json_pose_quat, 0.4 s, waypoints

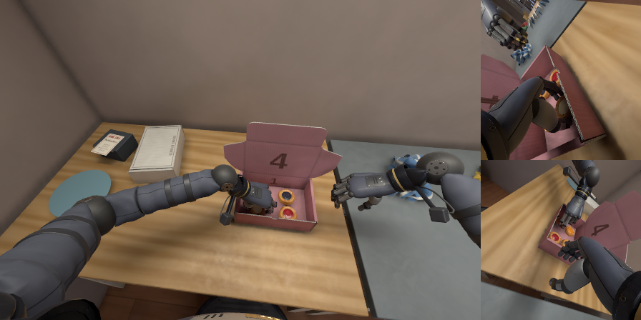R 407 -307 129, 1 0 -100, 15 99 0, 52, tips 15 13 124, 21 80 125, 4 81 125, -12 81 121, -27 83 109. L 430 -42 35, 18 -1 -98, 6 100 0, 48, tips 15 -14 125, 24 -78 126, 6 -76 125, -10 -40 64, -21 -39 57. Base. Head 3 50. Camera 127 4 655, 64 3 -77, 5 -100 0
{"right": {"position": [0.407, -0.307, 0.129], "rotation": [0.007, 0.077, 0.997, -0.001], "gripper": 0.052, "thumb": [0.015, 0.013, 0.124], "index": [0.021, 0.080, 0.125], "middle": [0.004, 0.081, 0.125], "ring": [-0.012, 0.081, 0.121], "little": [-0.027, 0.083, 0.109]}, "left": {"position": [0.430, -0.042, 0.035], "rotation": [0.088, 0.032, 0.996, -0.004], "gripper": 0.048, "thumb": [0.015, -0.014, 0.125], "index": [0.024, -0.078, 0.126], "middle": [0.006, -0.076, 0.125], "ring": [-0.010, -0.040, 0.064], "little": [-0.021, -0.039, 0.057]}, "base": [0.000, 0.000, 0.000], "head": [0.053, 0.874]}

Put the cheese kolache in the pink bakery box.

{"right": {"position": [0.406, -0.307, 0.129], "rotation": [0.014, 0.078, 0.997, 0.000], "thumb": [0.015, 0.014, 0.124], "index": [0.021, 0.081, 0.125], "ring": [-0.012, 0.080, 0.121], "little": [-0.028, 0.083, 0.109]}, "left": {"position": [0.430, -0.042, 0.019], "rotation": [0.090, 0.029, 0.996, -0.005], "gripper": 0.044, "thumb": [0.015, -0.017, 0.125], "index": [0.024, -0.077, 0.126], "middle": [0.006, -0.075, 0.125]}, "head": [0.047, 0.867]}
